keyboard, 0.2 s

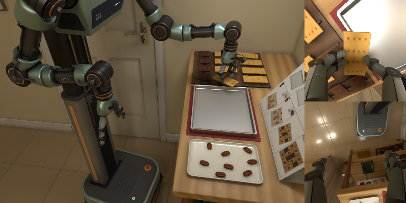R -192 631 647, 0 100 0, 36 0 93, 126, tips 0 -75 146, 12 74 147, -12 74 147. L 321 662 995, 0 100 0, -74 0 -67, 39, tips 0 28 146, 12 -28 147, -12 -28 147. Base. Camera 728, -4 62 78, 100 6 0

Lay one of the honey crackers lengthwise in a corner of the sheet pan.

L> a3 f1 s12 e8 x15
